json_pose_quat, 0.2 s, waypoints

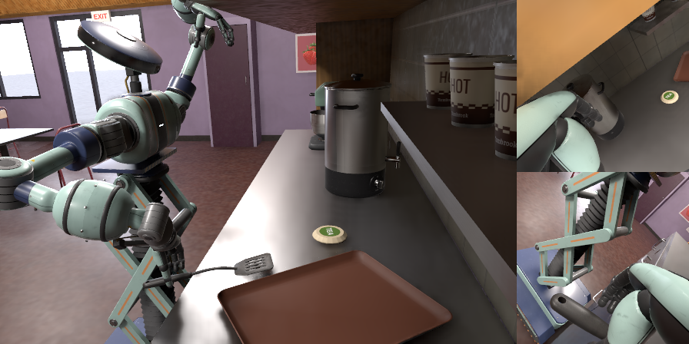R 314 -439 907, 8 3 -100, -33 94 0, 47, tips 15 15 124, 21 78 125, 4 78 125, -12 78 122. L 301 97 1462, 0 0 -100, -100 0 0, 96, tips 15 12 123, 21 -106 124, 4 -106 125, -13 -107 122. Camera 718 -1185 1431, -20 93 -31, 98 20 -5
{"right": {"position": [0.314, -0.439, 0.907], "rotation": [0.040, -0.168, 0.985, 0.008], "gripper": 0.047, "thumb": [0.015, 0.015, 0.124], "index": [0.021, 0.078, 0.125], "middle": [0.004, 0.078, 0.125], "ring": [-0.012, 0.078, 0.122]}, "left": {"position": [0.301, 0.097, 1.462], "rotation": [0.001, -0.708, 0.706, 0.001], "gripper": 0.096, "thumb": [0.015, 0.012, 0.123], "index": [0.021, -0.106, 0.124], "middle": [0.004, -0.106, 0.125], "ring": [-0.013, -0.107, 0.122]}}

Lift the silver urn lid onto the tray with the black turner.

{"right": {"position": [0.314, -0.440, 0.927], "rotation": [0.040, -0.164, 0.986, 0.008], "gripper": 0.048, "thumb": [0.015, 0.016, 0.124]}}
